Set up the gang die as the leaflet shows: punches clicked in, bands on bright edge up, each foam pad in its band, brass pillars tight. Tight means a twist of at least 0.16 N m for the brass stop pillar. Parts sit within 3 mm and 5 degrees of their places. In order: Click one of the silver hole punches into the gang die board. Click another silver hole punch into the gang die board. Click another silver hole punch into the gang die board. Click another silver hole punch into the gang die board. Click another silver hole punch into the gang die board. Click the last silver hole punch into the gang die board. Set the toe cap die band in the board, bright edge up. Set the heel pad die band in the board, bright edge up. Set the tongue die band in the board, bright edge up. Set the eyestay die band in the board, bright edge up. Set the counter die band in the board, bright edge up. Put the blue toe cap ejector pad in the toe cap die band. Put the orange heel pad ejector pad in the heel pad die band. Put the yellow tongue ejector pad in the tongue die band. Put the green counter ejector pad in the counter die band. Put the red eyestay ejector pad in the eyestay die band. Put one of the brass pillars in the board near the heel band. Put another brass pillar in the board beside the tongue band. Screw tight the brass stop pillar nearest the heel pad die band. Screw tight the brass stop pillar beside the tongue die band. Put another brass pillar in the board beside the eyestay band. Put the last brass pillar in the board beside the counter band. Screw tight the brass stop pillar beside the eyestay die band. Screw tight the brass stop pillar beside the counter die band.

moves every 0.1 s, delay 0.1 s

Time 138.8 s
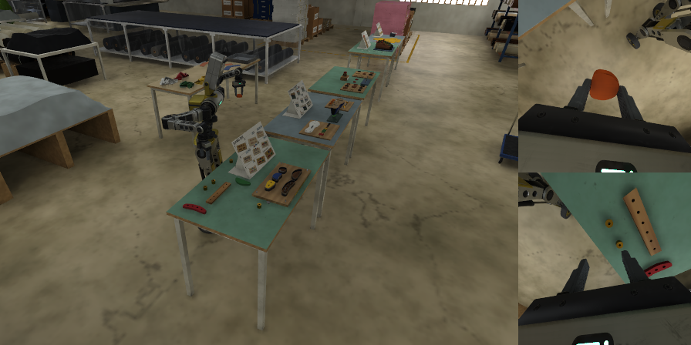C533 R408775720501600500566500425060e344727757 L458754970500600500409500459049e396728987

L501500499 B500500442
R499500500 B500500435
B500500430
B500500426
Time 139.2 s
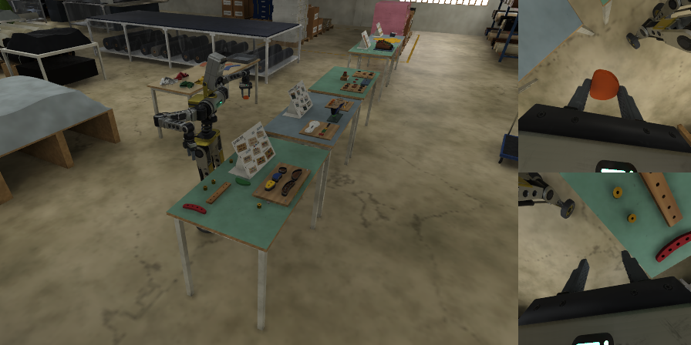C533 R382775720500600500551500414060e325727769 L476754957500600501403500476049e420728985

B500500426
R500500500 B499500428
B500500434
B500500441
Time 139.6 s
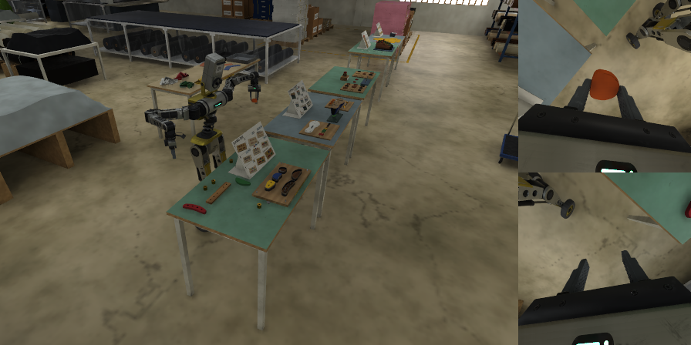C533 R350775727501600500531500405060e306727787 L495754937500600501400500499049e446728977

B500500451
B500500462
R501500500 B500500475
B500500488
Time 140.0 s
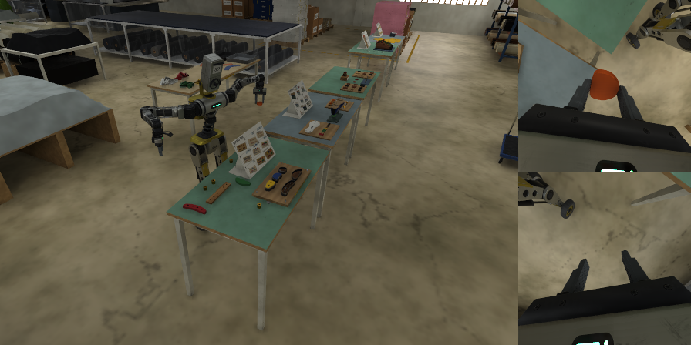C533 R332775735501600500517499402060e298727799 L504754923500600501401500512049e459728970

R501500499 L500500501499500500500 B500500493
B501500485
B501500470
L500500499 B501500457
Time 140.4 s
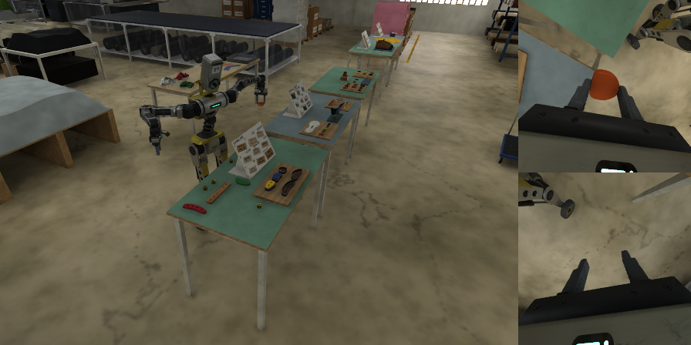C533 R327775737500600500513500401060e295727803 L507754919500600500401500516049e464728967

R499500501 B501500446
L500499499 B502500437
B502500430
R500500500 B502500427
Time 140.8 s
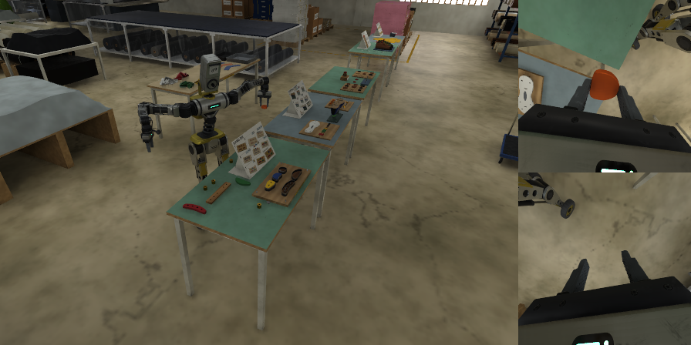C533 R307774751500600500496500400060e286727823 L515754899500600500406500533049e483728952

B502499426
B502499428
B502500432
B502500438
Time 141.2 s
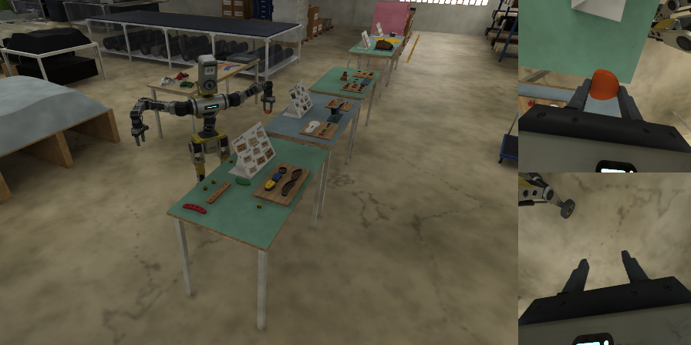C533 R285775773500600499474500403060e280727848 L520754871500600500415500553049e501728931

B502500447
B501500458
R500500499 B501500471
L500500501 B500500485
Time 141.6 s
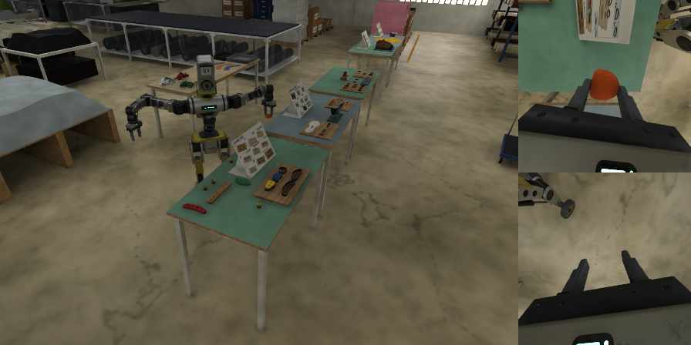C533 R273775790500600499460500408060e280727863 L521754852500600500424500565049e509728916

R501500499 L500501502 B501500493
B504500488
L500500500 B509500475
B513500461
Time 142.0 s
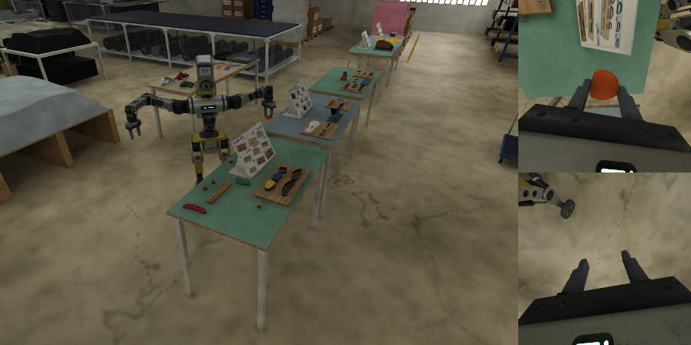C533 R271774794500600499456499410060e280727866 L520754847500600499427500568049e511728910

L500500498 B517499450
R499500501 L500500498 B520499440
B522499433
B524499428
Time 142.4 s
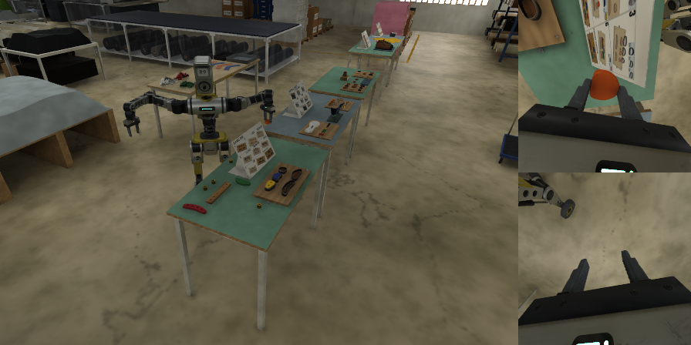C533 R263774808500600499443500418060e285727879 L518754819500600500439500579049e520728881

B525498426
B525498426
B524498429
B522499434
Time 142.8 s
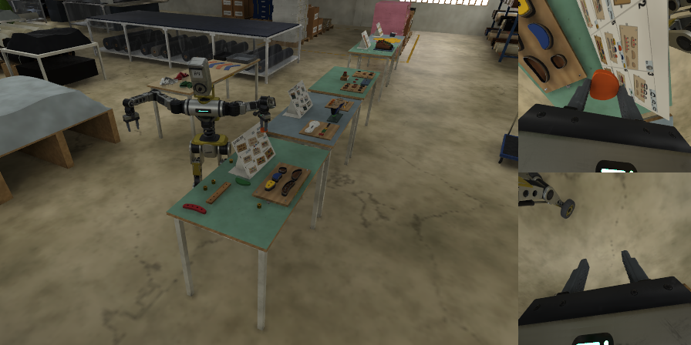C533 R256775828500600499426500433060e293727893 L507754782500600500458500591049e523728842

B519499441
B516499451
B512499463
B508500476
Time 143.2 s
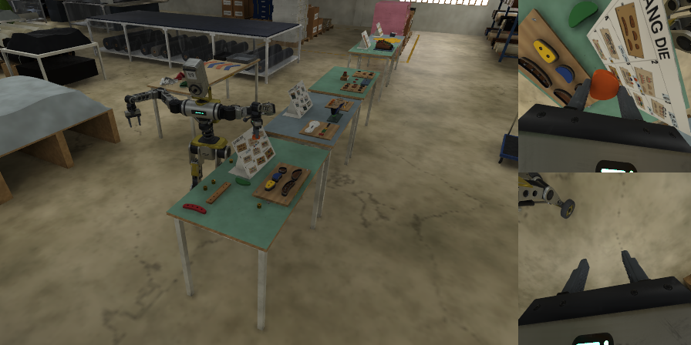C533 R254774845500600499416500446060e301727901 L494754757500600500474500596049e520728816

R500500500 L501500501 B504500489
R500500499 L502500502
hold
hold
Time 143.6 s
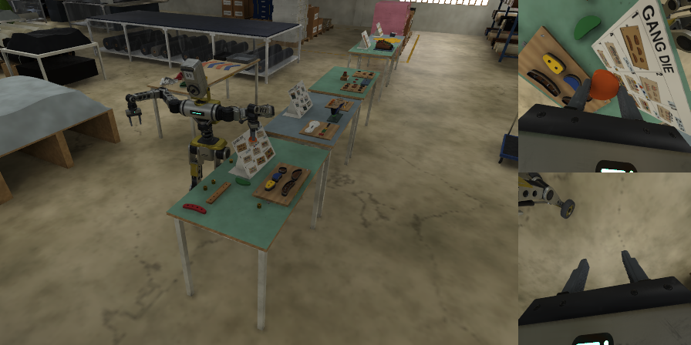C533 R254775847500600499414500449060e301727902 L492754753500600500476500597049e520728814

hold
L512512500500495500500e497492515
L525524501500489500500e493482527
L535533502500484500500e492484530
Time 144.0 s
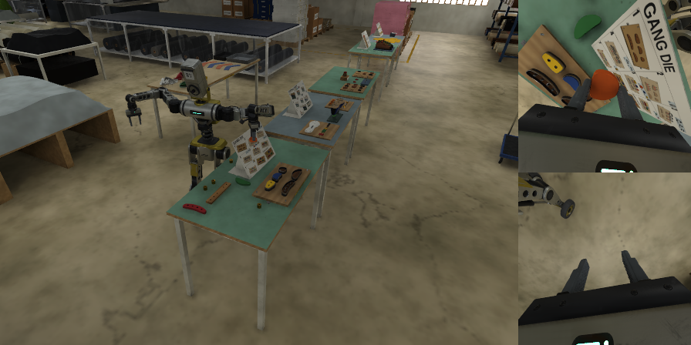C533 R254775847500600500414500449060e301726902 L495758753500600500471500596049e518724820

L540538501499481500500e493493523
L543541501499480500500e495499515
L544542501500481499500e498503508
L544542501500481499500
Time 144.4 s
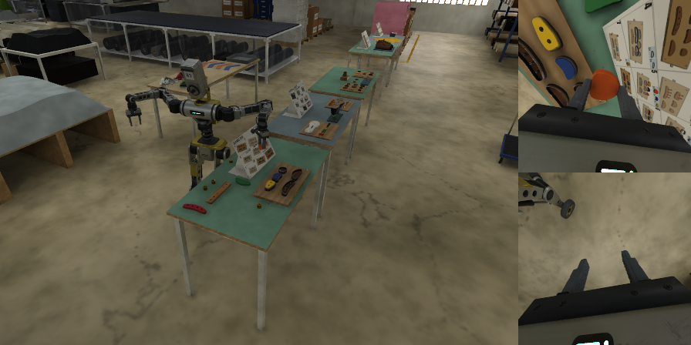C533 R254774847500600499414500449060e301726902 L512774754499600500446499584049e516723826

L543542501499480499500
L543542501499480499500
L543542501500480500500e504512490
L542541501500481500500
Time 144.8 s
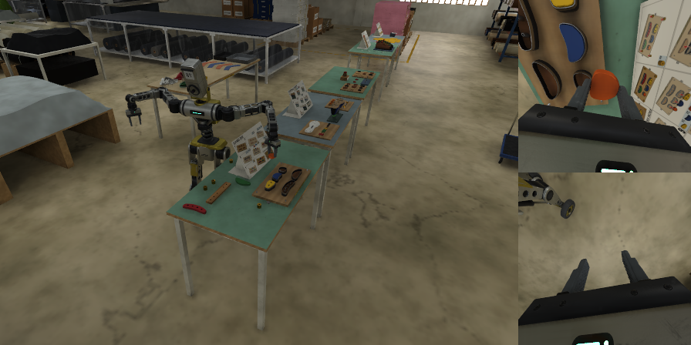C533 R254775847500600499414500449060e301726902 L531793755500600500424500565049e517726824

L539540500500482499500
L529534500500486499500
L518526500499491499500
L509515499
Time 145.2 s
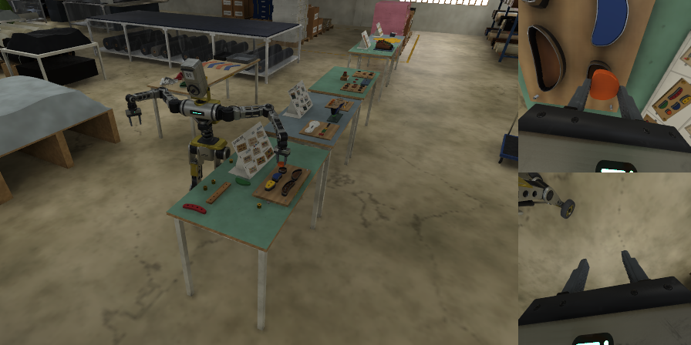C533 R254775847500600499414500449060e301726902 L546809756500600500411500545049e519730818

hold
hold
hold
L499502500
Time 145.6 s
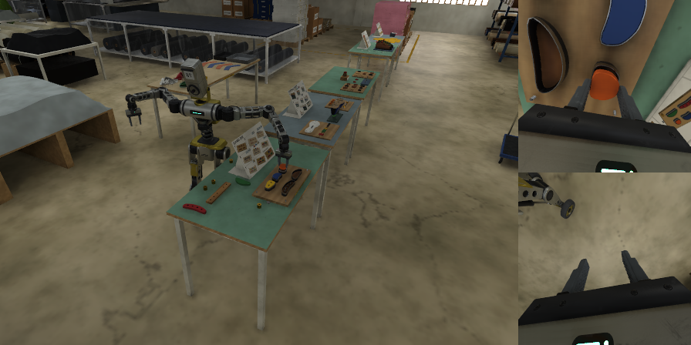C533 R254775847500600499414500449060e301726902 L547811755500600499410501544049e519730817

L498505499
L498507498500501500500
L500508499e501506496
L500508500e500506499
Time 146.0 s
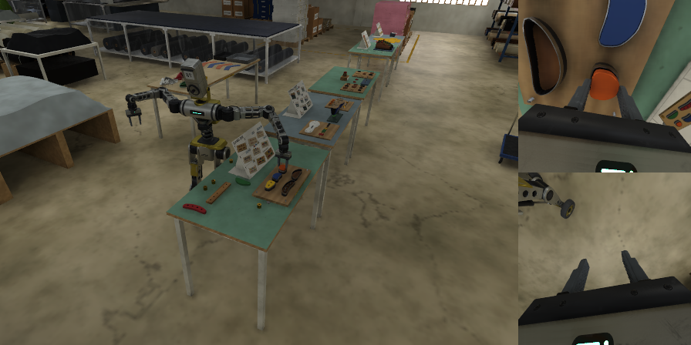C533 R254775847500600499414500449060e301727902 L547813755500600499410501544049e519731816

L500508500
L500506500
L500503500500500500514
L500501500500500500508
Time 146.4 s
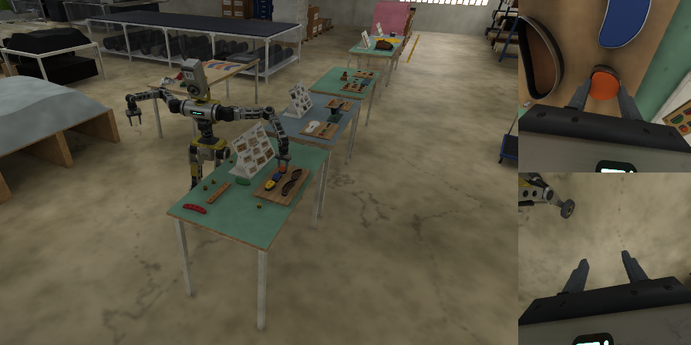C533 R254775847500600500414500449060e301726902 L547817755500600499410501544061e519732815

hold
hold
L500497500
L500485500
